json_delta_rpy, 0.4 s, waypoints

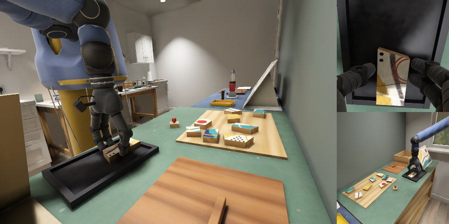R 585 -459 39, 0 0 -100, -98 20 0, 62, tips 0 -43 177, 15 42 178, -15 41 178. Camera 929 -769 242, -43 87 -25, 90 42 -7

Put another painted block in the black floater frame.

{"arm": {"position": {"x": 1.2, "y": 1.8, "z": 14.2}, "rotation": {"roll": -0.1, "pitch": -0.2, "yaw": -0.2}, "grip": 0.41, "thumb": {"thumb_x": 0.0, "thumb_y": -0.3, "thumb_z": 0.0}, "index": {"index_x": 0.0, "index_y": 0.6, "index_z": 0.0}, "middle": {"middle_x": 0.0, "middle_y": 0.5, "middle_z": 0.0}}}
